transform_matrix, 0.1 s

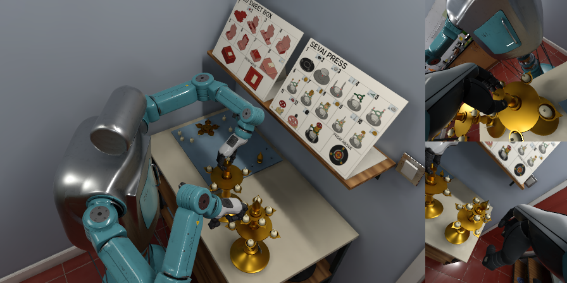R 428 -203 418, 0 0 -100, 90 44 0, 31, tips 16 15 107, 16 78 107, 6 43 74. L 423 136 301, 0 -1 -100, 71 70 -1, 25, tips 16 -27 124, 24 -66 126, 7 -67 125. Base. Camera 420 -787 1347, -4 70 -71, 100 5 -1
right matrix: -0.440 0.898 0.001 0.428 0.898 0.440 -0.004 -0.203 -0.005 -0.001 -1.000 0.418; gripper: 0.031; thumb: 0.016 0.015 0.107; index: 0.016 0.078 0.107; middle: 0.006 0.043 0.074
left matrix: -0.704 0.711 0.004 0.423 0.711 0.704 -0.011 0.136 -0.011 -0.005 -1.000 0.301; gripper: 0.025; thumb: 0.016 -0.027 0.124; index: 0.024 -0.066 0.126; middle: 0.007 -0.067 0.125
base: 0.000 0.000 0.000

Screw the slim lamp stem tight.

right matrix: -0.440 0.898 0.001 0.428 0.898 0.440 -0.003 -0.203 -0.003 0.000 -1.000 0.418; gripper: 0.030
left matrix: -0.288 0.958 0.000 0.421 0.958 0.288 -0.001 0.135 -0.001 0.000 -1.000 0.302; gripper: 0.009; thumb: 0.016 -0.040 0.121; index: 0.023 -0.059 0.124; middle: 0.007 -0.062 0.123
